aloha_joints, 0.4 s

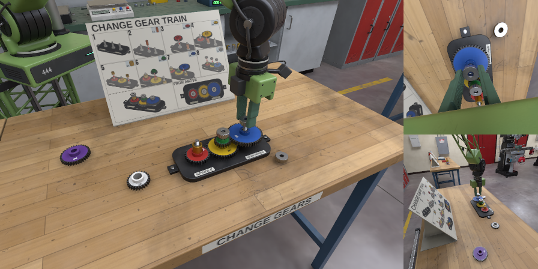R joints 3 48 95 0 37 -58, 916 -50 931, 0 0 -100, 82 -57 0, 30. Torso joints 707. Base. Camera 1048 -540 1279, -37 70 -61, 89 45 -2
[0.058, 0.841, 1.657, -0.006, 0.646, -1.013, 0.29, 0.707, 0.000, 0.000, 0.000]

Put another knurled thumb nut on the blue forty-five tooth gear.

[0.058, 0.852, 1.661, -0.006, 0.631, -1.146, 0.00, 0.707, 0.000, 0.000, 0.000]
